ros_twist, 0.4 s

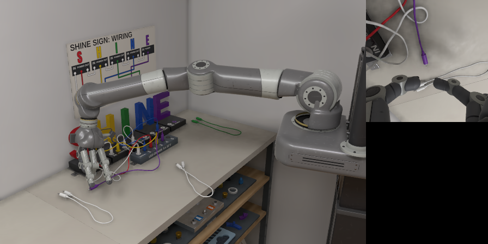R 805 199 72, 2 20 -98, -80 59 11, 23, tips 0 -25 158, 30 125 157, 0 22 160, -30 123 158. Base. Camera 57 1248 804, 31 -86 -40, -94 -34 -1

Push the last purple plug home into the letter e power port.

twist: {linear: {x: -0.002, y: -0.001, z: -0.019}, angular: {x: 0.00, y: 0.00, z: 0.00}}
gripper: {position: 0.023}
thumb: {thumb_x: 0.000, thumb_y: 0.000, thumb_z: 0.000}
index: {index_x: 0.000, index_y: 0.000, index_z: 0.000}
middle: {middle_x: 0.000, middle_y: 0.000, middle_z: 0.000}
ring: {ring_x: 0.000, ring_y: 0.000, ring_z: 0.000}
cmd_vel: {linear: {x: 0.000, y: 0.000}, angular: {z: 0.000}}
